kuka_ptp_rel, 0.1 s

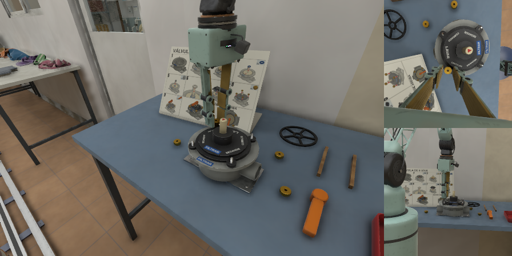R joints 19 38 113 0 30 87, 699 -227 125, 0 0 -100, -96 27 0, 35. Torso joints 157. Base. Camera 276 -490 406, 64 55 -54, 62 -78 -6

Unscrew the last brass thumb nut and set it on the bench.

PTP_REL {A1 -0.06, A2 0.03, A3 -0.09, A4 -0.02, A5 0.11, A6 4.03}
